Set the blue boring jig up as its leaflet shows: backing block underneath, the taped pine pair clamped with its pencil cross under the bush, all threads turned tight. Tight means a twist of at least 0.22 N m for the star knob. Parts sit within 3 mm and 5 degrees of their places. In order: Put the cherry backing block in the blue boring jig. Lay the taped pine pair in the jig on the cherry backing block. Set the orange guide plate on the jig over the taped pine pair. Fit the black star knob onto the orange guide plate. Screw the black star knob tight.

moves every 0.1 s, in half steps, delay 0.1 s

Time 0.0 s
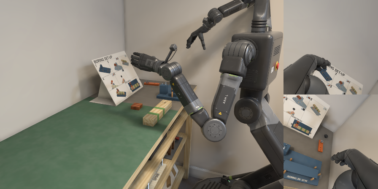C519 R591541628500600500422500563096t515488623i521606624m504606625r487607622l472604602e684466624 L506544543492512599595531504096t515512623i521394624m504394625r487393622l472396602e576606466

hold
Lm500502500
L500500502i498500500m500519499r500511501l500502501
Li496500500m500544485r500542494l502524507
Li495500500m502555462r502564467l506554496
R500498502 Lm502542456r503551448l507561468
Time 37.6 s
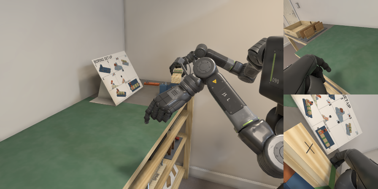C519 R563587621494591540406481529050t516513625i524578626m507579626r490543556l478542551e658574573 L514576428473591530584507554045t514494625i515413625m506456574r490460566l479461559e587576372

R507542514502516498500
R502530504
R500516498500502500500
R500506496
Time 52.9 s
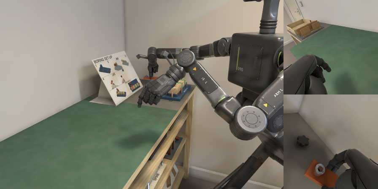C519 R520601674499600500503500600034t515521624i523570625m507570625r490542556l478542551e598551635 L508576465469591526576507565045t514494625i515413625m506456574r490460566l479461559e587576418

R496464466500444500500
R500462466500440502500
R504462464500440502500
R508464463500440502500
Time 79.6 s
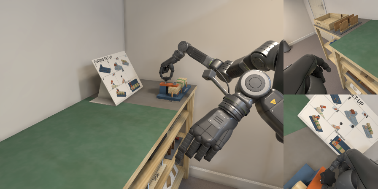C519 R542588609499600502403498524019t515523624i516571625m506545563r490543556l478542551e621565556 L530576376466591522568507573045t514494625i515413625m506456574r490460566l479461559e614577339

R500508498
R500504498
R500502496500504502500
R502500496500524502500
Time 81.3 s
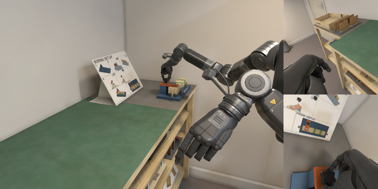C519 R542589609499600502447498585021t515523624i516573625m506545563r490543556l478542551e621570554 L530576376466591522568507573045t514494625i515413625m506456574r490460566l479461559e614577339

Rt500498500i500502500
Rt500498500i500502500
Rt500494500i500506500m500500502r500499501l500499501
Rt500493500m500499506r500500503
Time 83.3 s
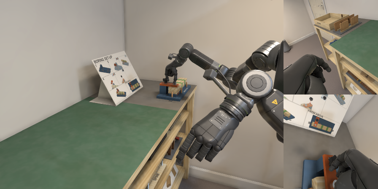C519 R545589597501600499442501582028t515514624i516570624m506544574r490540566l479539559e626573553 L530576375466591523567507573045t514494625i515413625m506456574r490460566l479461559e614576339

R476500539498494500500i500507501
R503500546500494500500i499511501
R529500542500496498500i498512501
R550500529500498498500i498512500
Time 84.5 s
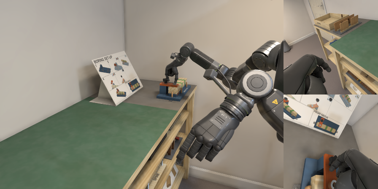C519 R546589598503600497434504575028t515514624i515571624m506543574r490540566l479539559e626573553 L530576375466591523568507573045t514494625i515413625m506456574r490460566l479461559e614576339

R476502541498494498500i500508501
R505502548i499511501
R529500544500496500500i498512501
R552500527500496498500i498508500
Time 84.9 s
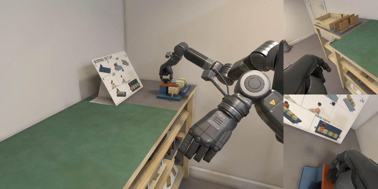C519 R543589606503600496431505572035t515514624i517584626m506544574r490540566l479539559e622569555 L529576375466591522567507573045t514494625i515413625m506456574r490460566l479461559e614576339

R556498505500496498500i498500500
R547498477500496498500i498495500
R530498458500496498500i499490500
R501498450500496498500i501488500
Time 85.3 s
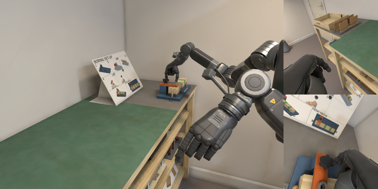C519 R553590605504600496430506571038t515514624i512590625m506544574r490540566l479539559e629573553 L530575376466591522568507573045t514494625i515413625m506456574r490460566l479461559e614577339

R475498451498494498500i503486501
R452498467498490498500i502492500
R446500495i502501501
R457502523500492500500i501505501
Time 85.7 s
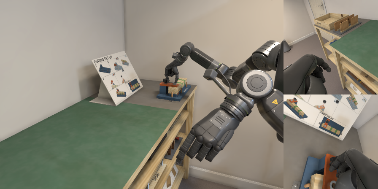C519 R546589599505600496427507568028t515514624i515570624m506544574r490540566l479539559e625572553 L530576375466591523568507573045t514494625i515413625m506456574r490460566l479461559e614576339

R478502541i500509501
R505502548500494500500i499512501
R529500546i498513501
R550502527500498498500i498507500
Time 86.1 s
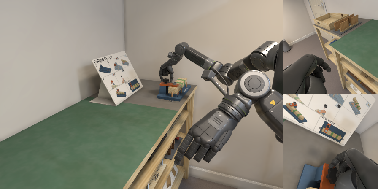C519 R544590607505600496424507564035t515514624i517585626m506544574r490540566l479539559e622569555 L529576375466591522568507573045t514494625i515413625m506456574r490460566l479461559e614576339

R556498503500496500500i498499499e538514496
R545498475i497494499
R528498458502496500500i498489500
R501496450500494498500i501487501
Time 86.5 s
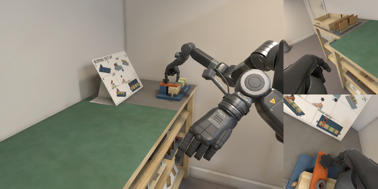C519 R554590606505600496423506564039t515514624i512591624m506544574r490540566l479539559e629573553 L530575376466591522568507573045t514494625i515413625m506456574r490460566l479461559e614577339

R475496449500490498500i503485501
R452498465i503491500
R446500493500492500500i502501500
R457502523498492500500i501506501
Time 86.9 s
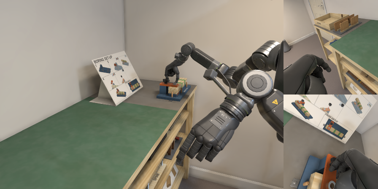C519 R547589599505600497420506560028t515514624i516570624m506544574r490540566l479539559e626572553 L530576375466591523567507573045t514494625i515413625m506456574r490460566l479461559e614576339

R478502541i500509501
R505502548500496500500i498511501
R529500546502496500500i498512501
R550502527502496498500i498504500
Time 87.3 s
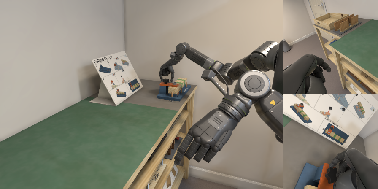C519 R545590607505600496418507556036t515514624i517586626m506544574r490540566l479539559e622568555 L529576375466591522568507573045t514494625i515413625m506456574r490460566l479461559e614576339

R554498503500496500500i497497500
R545498475500496500500i497493500
R527498456500496498500i499489500
R501498448500494498500i502487500
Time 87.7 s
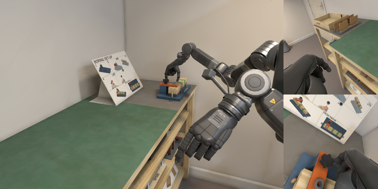C519 R555590607505600497417506556038t515514624i512590625m506544574r490540566l479539559e629572553 L530575376466591522568507573045t514494625i515413625m506456574r490460566l479461559e614577339

R473498448i503486500
R452498469500490500500i502495500
R448500497i501502501
R459502524500492498500i501506501
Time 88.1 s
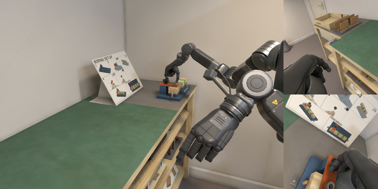C519 R547590600506600497414506551027t515514624i516569624m506543574r490540566l479539559e626572553 L530576375466591523567507573045t514494625i515413625m506456574r490460566l479461559e614576339

R478502541500494500500i500510501
R505502550500496500500i498513501
R523502549502498500500i498515501e502484508
R508504528504498506500i497505500
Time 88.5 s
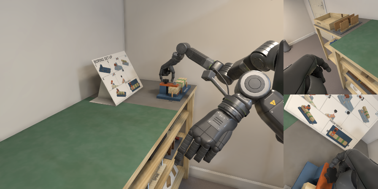C519 R545590608506600497412507547036t515514624i517586625m506544574r490540566l479539559e622567555 L529576375466591522568507573045t514494625i515413625m506456574r490460566l479461559e613576339

R478502503507500512500i497499500
R473498492507500510500i498497500
Ri500495500
R496498496
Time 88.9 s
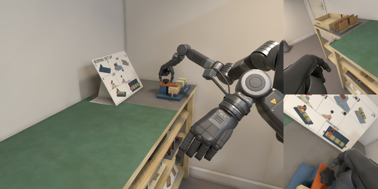C519 R542591609500600500412500547035t515513624i514583625m506544574r490540566l479539559e622569555 L530576376466591523568507573045t514494625i515413625m506456574r490460566l479461559e614577339

hold
hold
Rt500505500i500495500
Rt500510500i500489500
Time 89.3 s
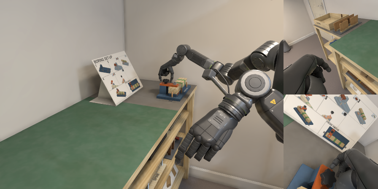C519 R542591609500600500412500547032t515514624i515580625m506544574r490540566l479539559e622569555 L530576376466591522568507573045t514494625i515413625m506456574r490460566l479461559e614577339

Rt500511500i500488500
Rt500510500i500489500
Rt500498500i500498500
Rt500506499i501491498m500500499r500500499l500500499
Rt501515496i502482495m500500497r500500497l500500497
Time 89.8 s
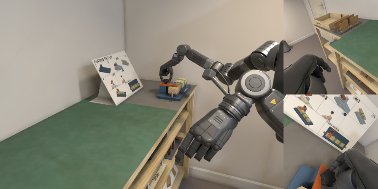C519 R542591609500600500412500547020t515522624i515571626m506544574r490540565l479539559e622569555 L530576376466591522568507573045t514494625i515413625m506456574r490460566l479461559e614577339

Rt502522494i503477493
R502496498500514502500m500500497r500500497
R502496498500536502500t502523494i504476493m500500497r500500497l501501498
R500496498500554500500m500500497l501501498
R500496498500562500500m500500497r500500497l501501498
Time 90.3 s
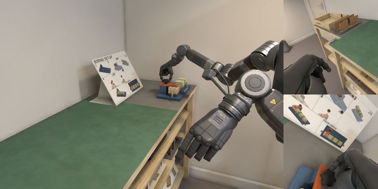C519 R542591609500600500421500561019t515523624i516570625m506544570r490540561l479540556e622570554 L530576376466591522568507573045t514494625i515413625m506456574r490460566l479461559e614577339

R500496498500562500500m500500497r500501497l500500498
R502496498500562500500
R502496498500562500500t504523494m500500497r500501498l500500498
R502496498500562500500
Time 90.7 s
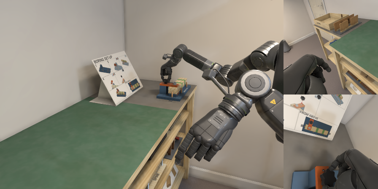C519 R542591609500600500454500589019t513523624i516570626m506544566r490541558l479540553e618570554 L530576376466591522568507573045t514494625i515413625m506456574r490460566l479461559e614577339

R500496498500562500500e468478504
R502496498500562500500t507523494m500501498r500501499l500501499
R502496498500562500500
R502496498500564500500
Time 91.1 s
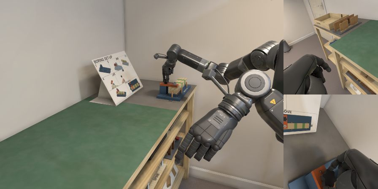C519 R542591609499600500495500600019t511523624i517570626m506544564r490542557l478541552e612567554 L530576376466591522568507573045t514494625i515413625m506456574r490460566l479461559e614576339

R502496496500562498500t510523494r499501499l500501499
R502496496500562498500
R504496496500554500500t514523494
R504496496500540500500
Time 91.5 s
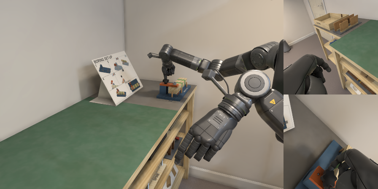C519 R541591609500600501537499593019t508523624i518570626m506545563r490543556l478542551e602561553 L530576376466591522568507573045t514494625i515413625m506456574r490460566l479461559e614576339

R502496498500492500500t517523494
hold
Rt519524493i500477492
hold
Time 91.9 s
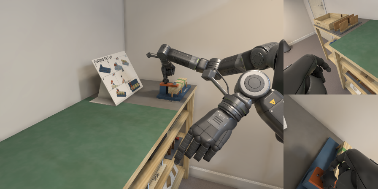C519 R542591609500600501536499593019t511523624i518569626m506545563r490543556l478542551e603561554 L530576375466591523568507573045t514494625i515413625m506456574r490460566l479461559e614576339

hold
R500496496500502500500t512517496i500483495
Rt504505499i500495499
Rt500499500i501500500
Rt501499500i501501500
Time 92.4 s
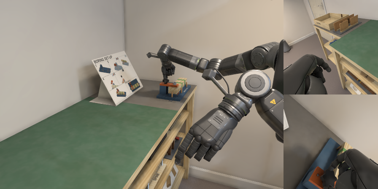C519 R541591609500600501536499593021t510522624i517570626m506545563r490543556l478542551e603561554 L530576376466591522568507573045t514494625i515413625m506456574r490460566l479461559e614576339

Rt501498500i500502500
Rt501498500i500502500
Rt501494500i499505500m500499502r500499502l500499501
Rt503493500i498509499m500499506r500499504l501498503
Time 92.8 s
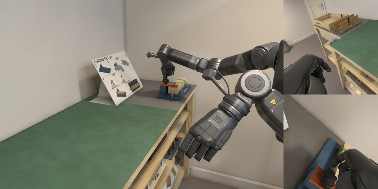C519 R541591609500600501537499593024t510519624i518574626m506545563r490543556l478542551e603561554 L530576375466591523568507573045t514494625i515413625m506456574r490460566l479461559e614576339

Rt504494500i498507499m500498507l501498506
Ri498503500m500499507r500499506l500499504
Ri499500500m500500505l500500502
Rm500501504r500499505l500500502
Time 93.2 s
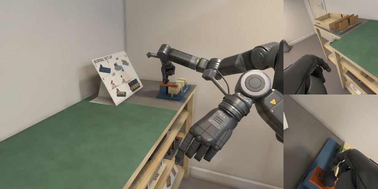C519 R541591609500600501537499593034t514513624i516581625m506543571r490541562l478540556e603561554 L530576376466591522568507573045t514494625i515413625m506456574r490460566l479461559e614576339

Rt501500501r500500502
Rr500500502
Rl501500502
hold
R502492498
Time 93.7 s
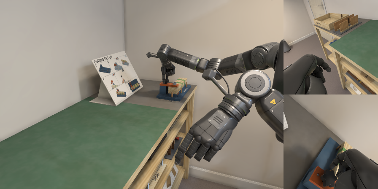C519 R541591609500600501537499593034t515513625i515580625m506544574r490540566l478540559e603561554 L530576376466591523568507573045t514494625i515413625m506456574r490460566l479461559e614576339

R502486498l500499501
R502472500
R500456502
R496436508500498502500
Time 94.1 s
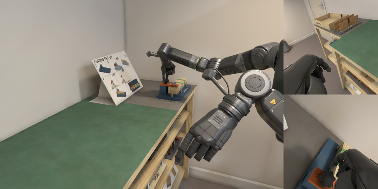C519 R541588610500600501537499593034t515513625i515580625m506544574r490540566l478539560e602559554 L530576376466591523568507573045t514494625i515413625m506456574r490460566l479461559e614576339

R491422519500498504500
R486408527
R484400527500500502500
R487402519
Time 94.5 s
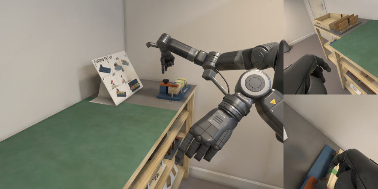C519 R539571614498600501536500593034t515513625i515580625m506544574r490540566l478539560e597546556 L530576376466591523568507573045t514494625i515413625m506456574r490460566l479461559e614576339

R490410509500500498500
R496430498
R502450494502502498500
R504474494
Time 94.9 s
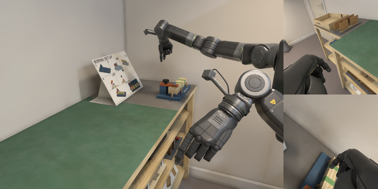C519 R537555616499600501536500593034t515513625i515580625m506544574r490540566l478539560e595529556 L530576375466591523568507573045t514494625i515413625m506456574r490460566l479461559e614576339

hold
hold
hold
R502498496
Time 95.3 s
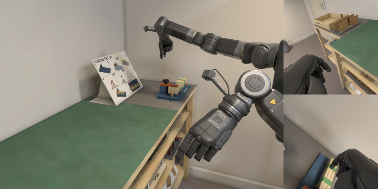C519 R537553616500600501537499593034t515513625i515580625m506544574r490540566l478539560e595528556 L530576376466591522568507573045t514494625i515413625m506456574r490460566l479461559e614576339

hold
hold
hold
hold
hold
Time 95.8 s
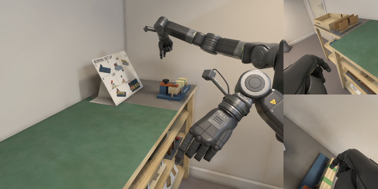C519 R537553615500600501537499593034t515513625i515580625m506544574r490540566l478539560e595528556 L530576376466591523568507573045t514494625i515413625m506456574r490460566l479461559e614576339

hold
hold
hold
hold
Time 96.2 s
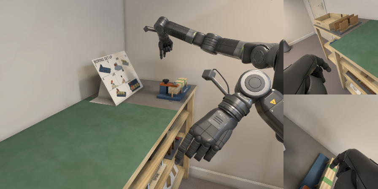C519 R537553615500600501537499593034t515513625i515580625m506544574r490540566l478539560e595528556 L530576376466591523568507573045t514494625i515413625m506456574r490460566l479461559e614576339

done
